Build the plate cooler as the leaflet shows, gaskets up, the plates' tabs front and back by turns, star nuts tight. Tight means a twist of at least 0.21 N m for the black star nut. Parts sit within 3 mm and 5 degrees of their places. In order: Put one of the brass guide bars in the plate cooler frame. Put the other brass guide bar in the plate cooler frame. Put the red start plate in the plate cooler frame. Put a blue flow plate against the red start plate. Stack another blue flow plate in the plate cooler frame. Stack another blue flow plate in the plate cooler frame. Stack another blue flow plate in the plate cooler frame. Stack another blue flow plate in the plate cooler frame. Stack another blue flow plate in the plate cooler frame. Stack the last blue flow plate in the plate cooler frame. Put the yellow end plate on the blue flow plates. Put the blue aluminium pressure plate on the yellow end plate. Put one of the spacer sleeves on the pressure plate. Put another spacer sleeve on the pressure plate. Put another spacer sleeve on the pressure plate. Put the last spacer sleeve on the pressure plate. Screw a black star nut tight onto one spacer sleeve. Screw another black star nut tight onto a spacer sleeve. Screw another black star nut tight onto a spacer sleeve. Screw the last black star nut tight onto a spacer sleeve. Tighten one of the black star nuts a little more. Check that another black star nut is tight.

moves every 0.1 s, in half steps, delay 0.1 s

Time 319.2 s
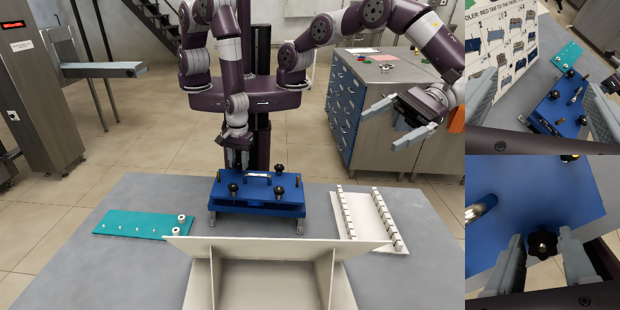C531 R498628441499600500406499535039e488504459 L578569385411541479466472590093e595511445

hold
R497498503
R497498503500500500461
hold
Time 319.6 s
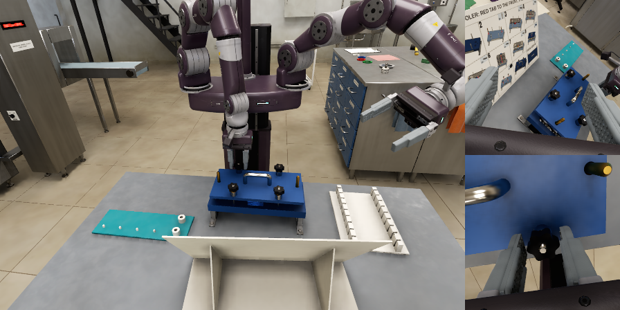C531 R498629441500600500401500515037e488504459 L578569385411541479466472590093e595511445

hold
hold
R500498503499508499500
R500498503499544499500
R500498503499584499500
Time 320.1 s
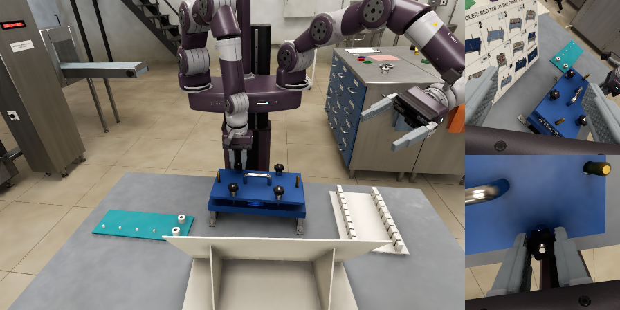C531 R498629441499600500401499516028e488504459 L578569385411541479466472590093e595511445

R499498501499606499500
R499498501499610499500
R499498501499610499500
R499498501499610499500
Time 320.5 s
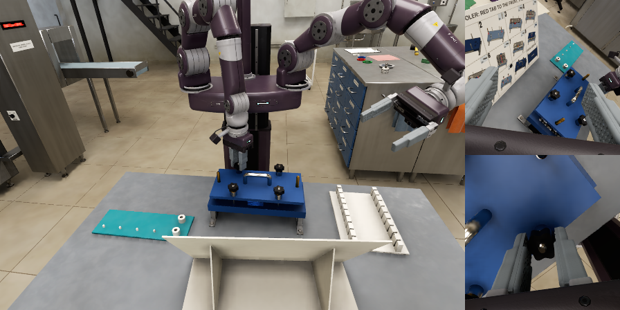C531 R498629441499600501426499567028e488504459 L578569385411541479466472590093e595511446

R499498501499610499500
R500498503499610499500
R499498504499610499500
R499498504499610499500
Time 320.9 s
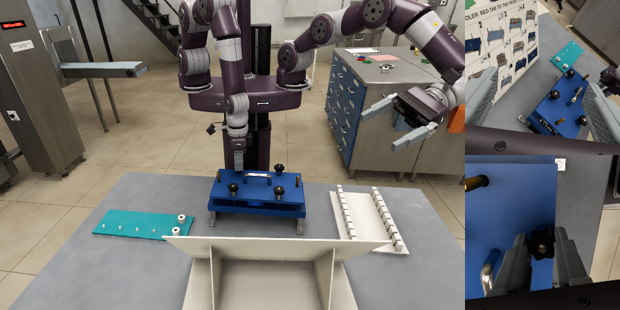C531 R498629441499600501506499600028e488504459 L578569385411541479466472590093e595511445

R499498504499610499500
R499498504499610499500
R499498504499610499500
R499498504499610499500
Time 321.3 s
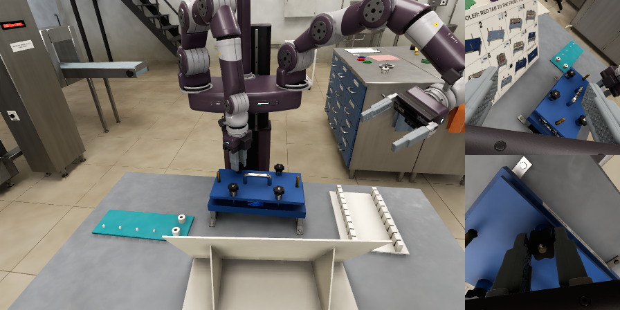C531 R498629441499600500568500573028e488504459 L578569385411541479466472590093e595511446

R499498504499610499500
R499498504499610499500
R499498504500610497500
R499498504500612497500
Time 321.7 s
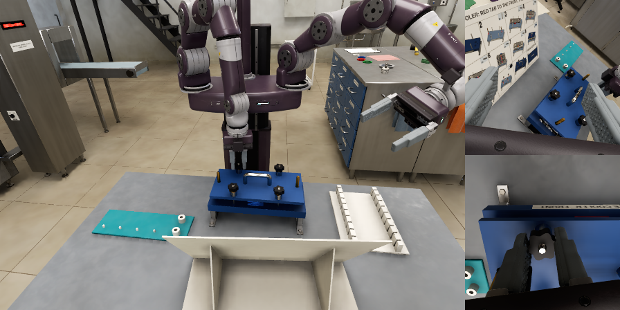C531 R498629441499600500600501493028e488504460 L578569385411541479466472590093e595511446

R501496504499612499500
R501496504499604499500
R501496504499566499500
R501496504499528499500
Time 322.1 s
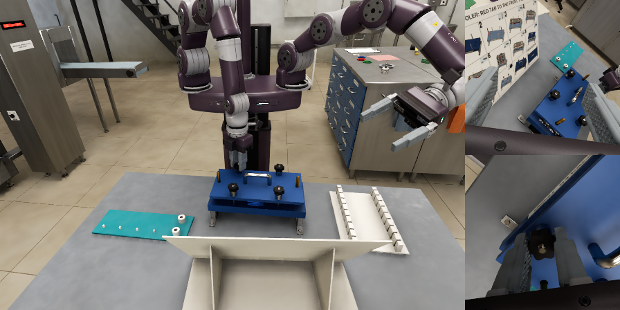C531 R498629441499600501573501432028e488504460 L578569385411541479466472590093e595511446

hold
hold
R501496504499546499500
R501496504497592497500
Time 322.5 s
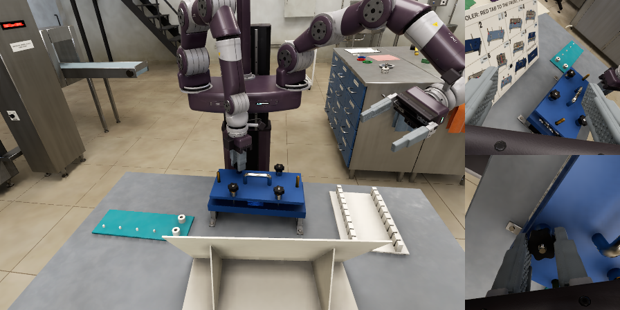C531 R498629441499600501558501418028e488504460 L578569385411541479466472590093e595511446

R501496504497614497500
R500496503499608499500
R500496503499570499500
R500496503499530499500
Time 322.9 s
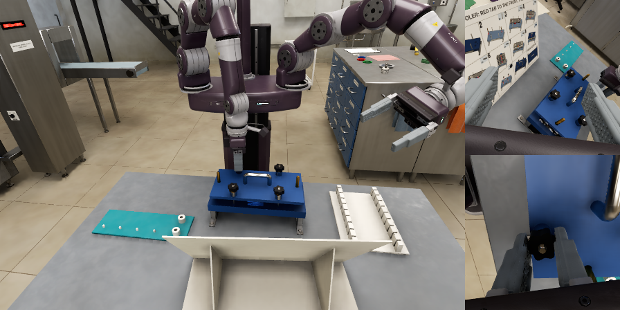C531 R498629441499600501492500400028e487504460 L578569385411541479466472590093e595511446

hold
hold
R500496503499534499500
R500496503499566499500
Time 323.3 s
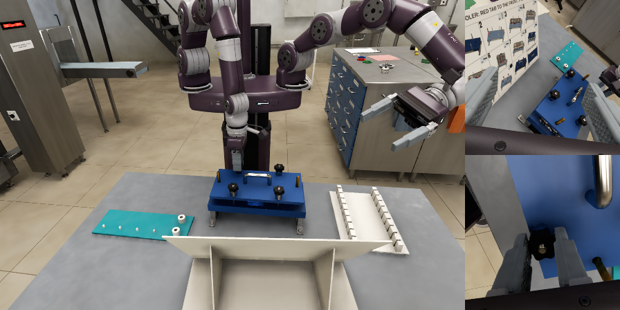C531 R498629441499600501480500402028e487504460 L578569385411541479466472590093e595511446

R500496503499580499500
R500496503499576499500
R500496503499550499500
R500496503499522499500
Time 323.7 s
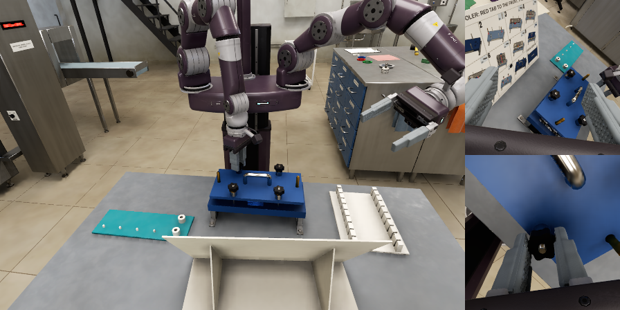C531 R498629441499600501437500423028e487504460 L578569385411541479466472590093e595511446

hold
hold
R500496503499464499515
R500496503499426499511
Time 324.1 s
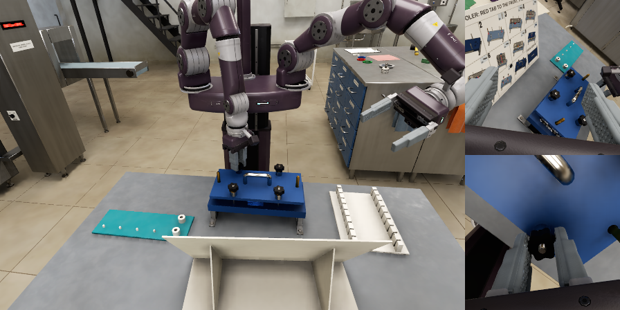C531 R498629441499600500430500428028e487504460 L578569385411541479466472590093e595511446

R500496503500404500500
R499498501500402500500
R499500501500402500500
R499500501499404501500
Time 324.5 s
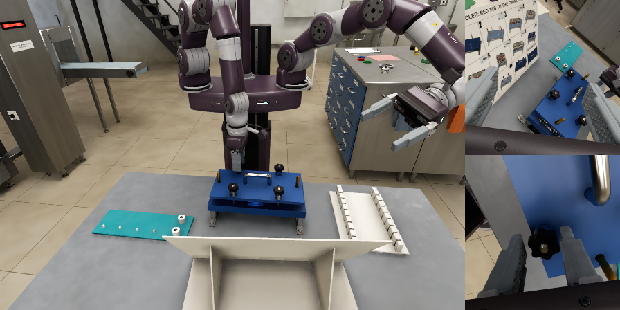C531 R498628442500600500483500401039e487504460 L578569385411541479466472590093e595511445

R499498501499404501500
R499498501500404500500
R499498501500404500500
R497498503500404500500
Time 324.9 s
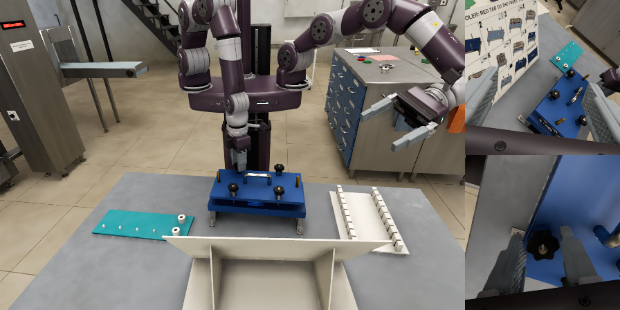C531 R498628441500600500550500414039e487504460 L578569385411541479466472590093e595511445

R497498503500402500500
R497500503500410500500
R497500503499442501500
hold
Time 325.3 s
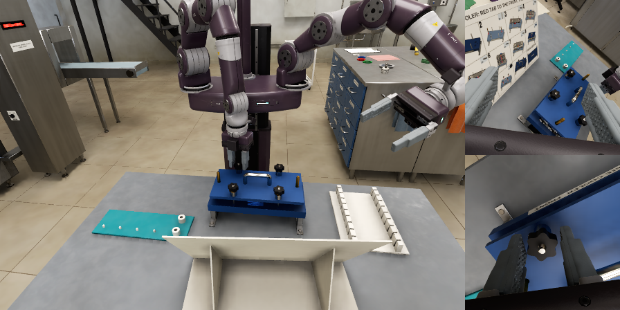C531 R498628441500600500594500465039e487504460 L578569385411541479466472590093e595511445

R499498501500496500500
R499498501500500500461
hold
hold
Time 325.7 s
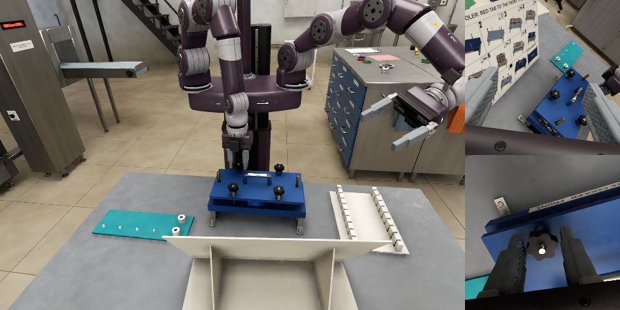C531 R498628441500600500597500475032e487504460 L578569385411541479466472590093e595511445

hold
R500498503500508500500
R500498503501546499500
R500498503501590499500
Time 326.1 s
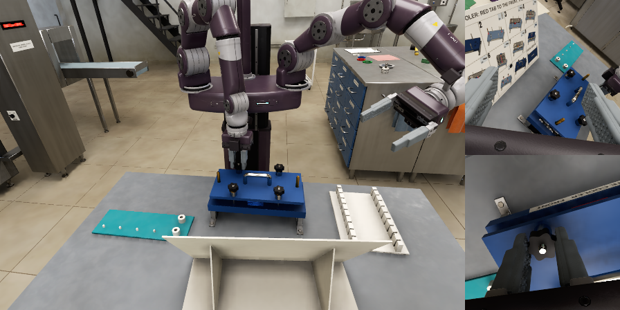C531 R498628441500600500596500471029e487504460 L578569385411541479466472590093e595511445

R500498503501614499500
R499498501499610499500
R499498501499572499500
R499500501499530499500
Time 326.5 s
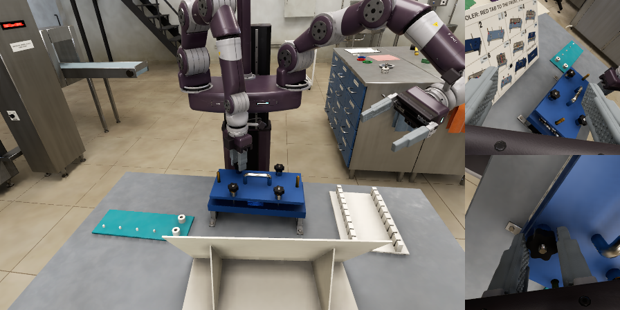C531 R498628441499600500558501419033e487504460 L578569385411541479466472590093e595511445

hold
hold
R497500503500500500514
R497500503500500500508
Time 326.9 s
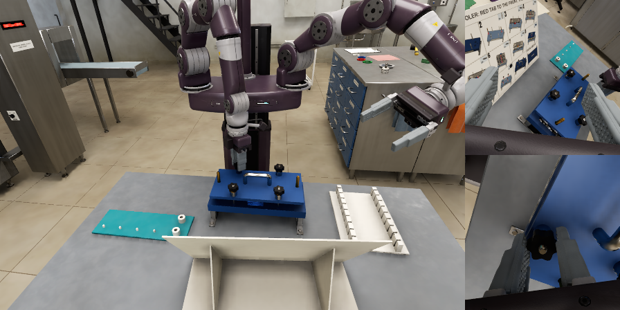C531 R498628441499600500547500412031e487504460 L578569385411541479466472590093e595511445

hold
R499498501
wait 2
R499494501499498499500
R497478503500486500500
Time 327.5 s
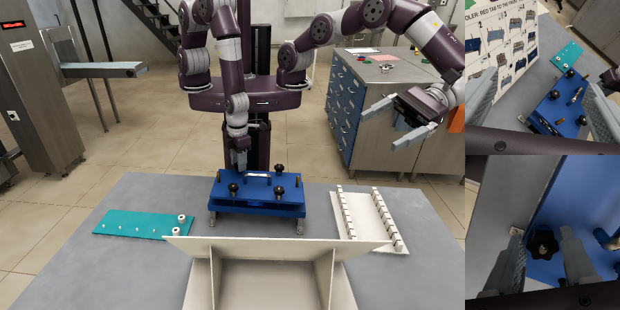C531 R498629441499600500547500412039e487504460 L578569385411541479466472590093e595511445

R497462503500466500500
R497456494500434500500
R496460487500406500500
R496472479500390500500
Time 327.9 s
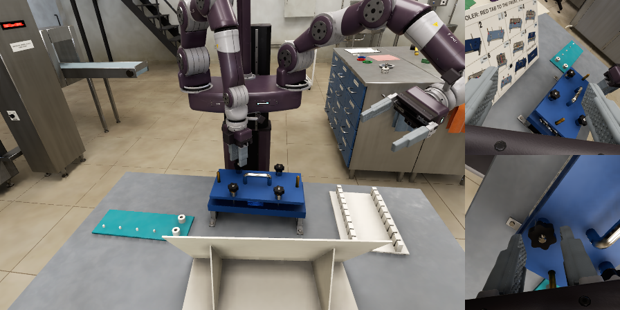C531 R498623441500600500561500421039e485499463 L578569385411541479466472590093e595511445

R496482473499384501500
R493492470500384503500
R492496472500384503500
R493498473499384501500
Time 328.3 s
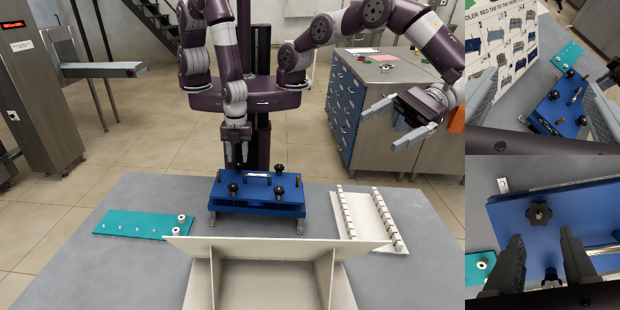C531 R498618436500600500599500488039e483497462 L578569385411541479466472590093e595511445

R493498476499384501500
R493498476499384501500
R495498474500384500500
R495498472500384500500
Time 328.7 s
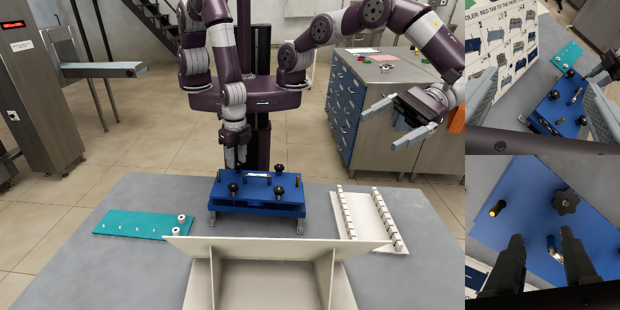C531 R497618430500600500569500573039e482499459 L578569385411541479466472590093e595511445

R495500474499384501500
R493498473499384501500
R493498473499384501500
R492498472499384501500
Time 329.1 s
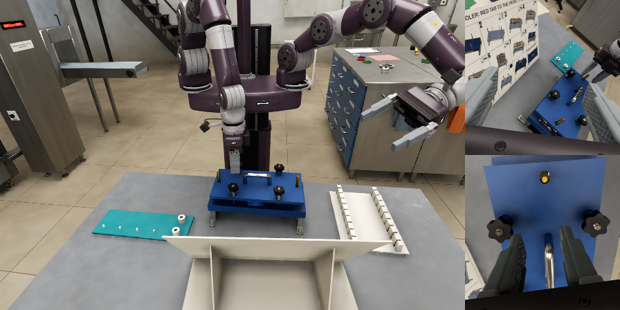C531 R496618424500600501492499600039e481500456 L578569385411541479466472590093e595511445

R493498470499384501500
R492500466499386501500
R492504463499394499500
R493514467499422499500
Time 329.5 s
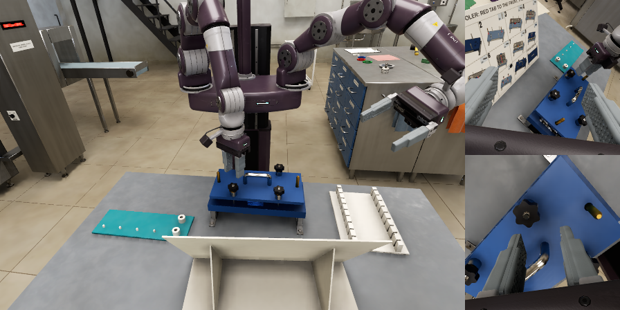C531 R495618417499600501421499562039e480503453 L578569385411541479466472590093e595511446

R495522474497452500500
R496516487499478501500
hold
hold
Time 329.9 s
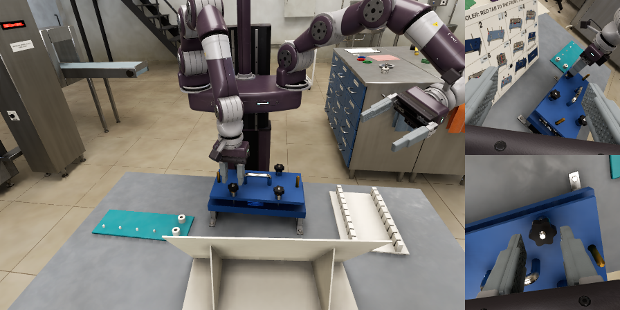C531 R494622411500600500403500526039e480507449 L578569385411541479466472590093e595511446

hold
hold
R499510501
R499522501499498499500
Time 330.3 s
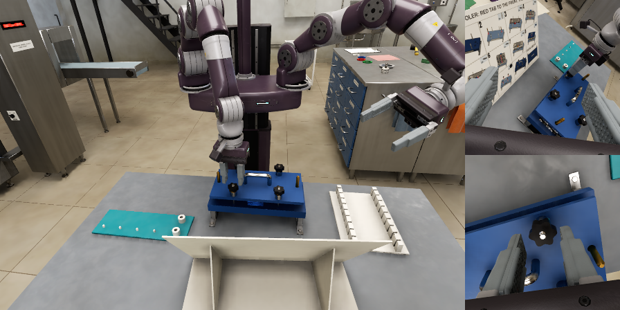C531 R494622411499600500403499525039e480507449 L578569385411541479466472590093e595511446

R499528501
R497524503500498500500
R497516503
R499506501
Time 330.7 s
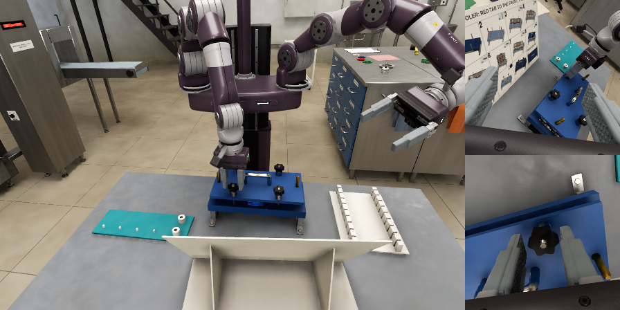C531 R494627411500600500403500524039e481511447 L578569385411541479466472590093e595511446

hold
hold
R497498503499500499461
hold
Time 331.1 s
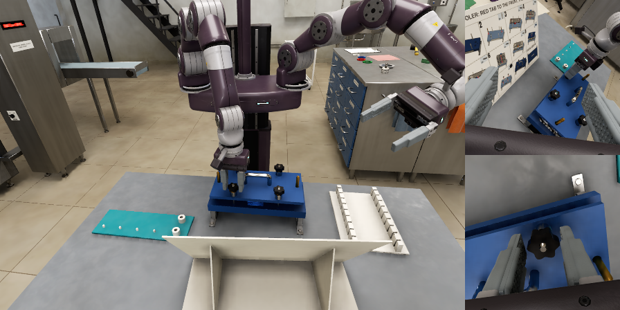C531 R494628411500600500403500524039e481512447 L578569385411541479466472590093e595511446

hold
R499498501500500500500
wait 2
R499498501500544500500
R499498501500588500500
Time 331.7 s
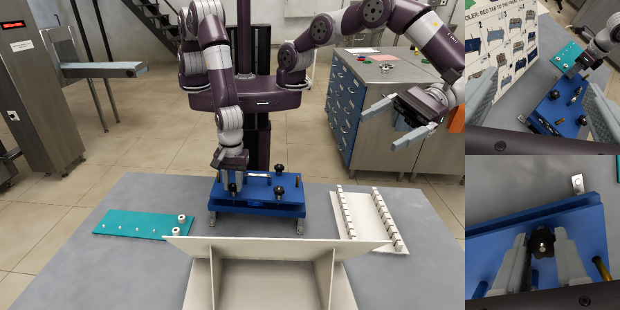C531 R494628411500600500403500524028e481511447 L578569385411541479466472590093e595511446

R499498501500608500500
R499498501500608497500
R499498501500610497500
R500498503500610497500
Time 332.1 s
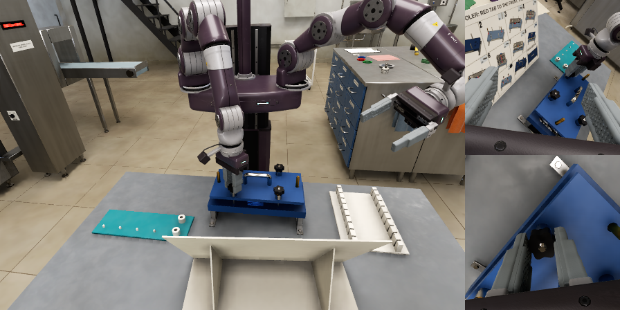C531 R494628411499600500440500580028e481512447 L578569385411541479466472590093e595511446

R500498503499610499500
R500498503499610499500
R500498503499610499500
R500498503499608499500
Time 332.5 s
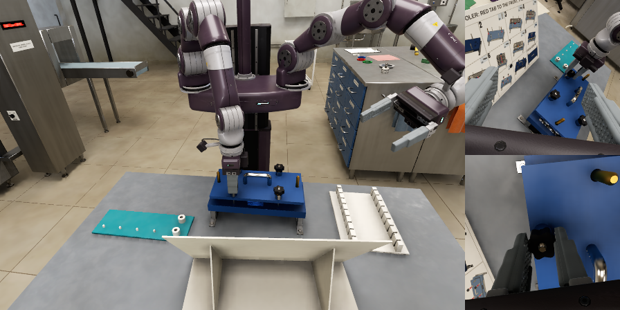C531 R494628411499600500505500600028e481512447 L578569385411541479466472590093e595511446

R500498503497608497500
R500498503497610497500
R500498503499610499500
R500498503500610497500
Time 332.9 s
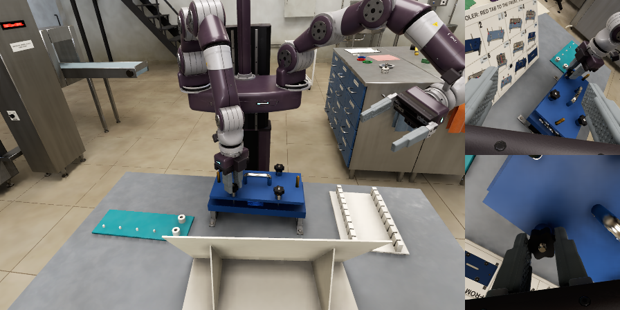C531 R494628411499600500581500559028e481512447 L578569385411541479466472590093e595511446

R500498503500610497500
R500498503499610499500
R500498503499610499500
R500498503500612497500
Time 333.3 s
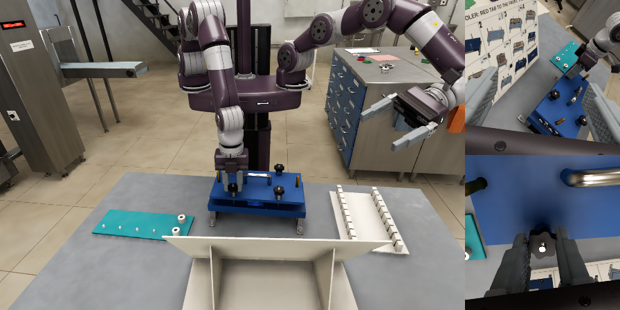C531 R494628411499600500599501486032e481512447 L578569385411541479466472590093e595511446

R500498503499614496500
R500498503500614497500
R500498503499612499500
R499498501500610500500
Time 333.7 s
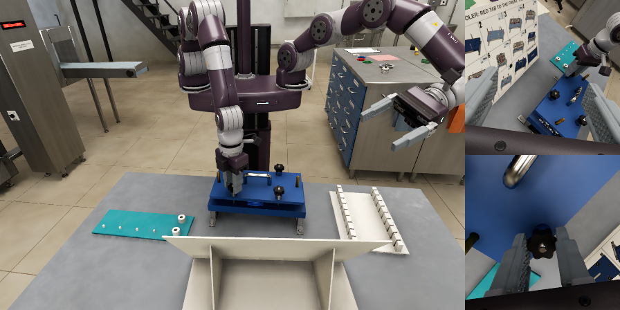C531 R494628411500600500567500426031e481512447 L578569385411541479466472590093e595511446

R499498501500612497500
R496498501500606497500
R497498503499570499500
hold
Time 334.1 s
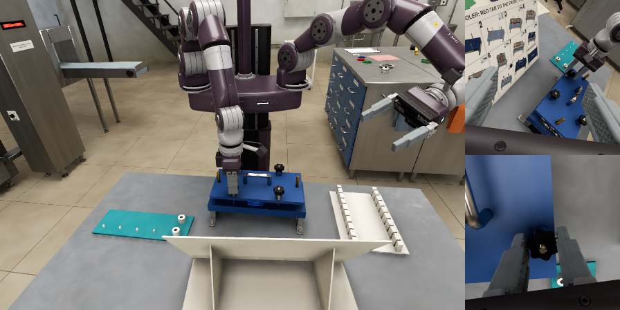C531 R494628411500600500486500401033e481512447 L578569385411541479466472590093e595511446

hold
hold
R497498503500500500508
hold
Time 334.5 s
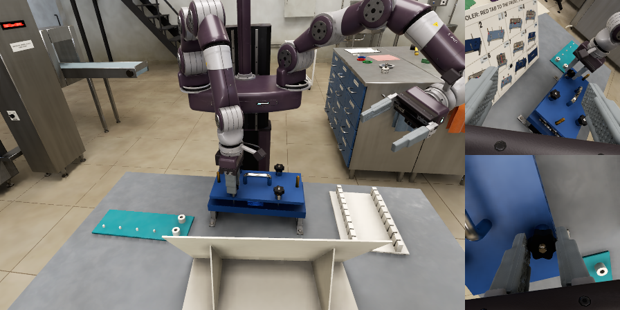C531 R494628411500600500475500403031e481511447 L578569385411541479466472590093e595511446

hold
hold
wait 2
R500486503500498500500
R501460504500494500500
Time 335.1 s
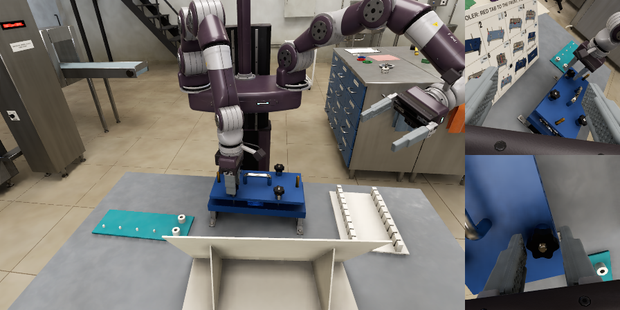C531 R494628411500600500474500403039e481512447 L578569385411541479466472590093e595511446

R521448516500472500500
R550454537500436500500
R574472553500410500500
R583488556500398500500
